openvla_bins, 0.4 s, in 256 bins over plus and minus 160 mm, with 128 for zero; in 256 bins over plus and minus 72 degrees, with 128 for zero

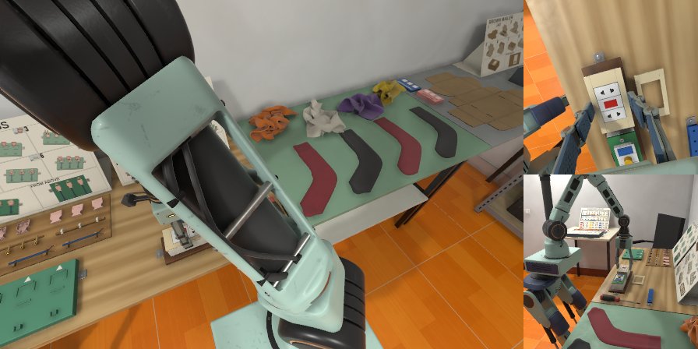R -223 158 671, 0 65 76, -40 -70 60, 66. Base. Camera 688, 0 -65 -76

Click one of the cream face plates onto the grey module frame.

129 129 130 128 128 128 140 128 128 128
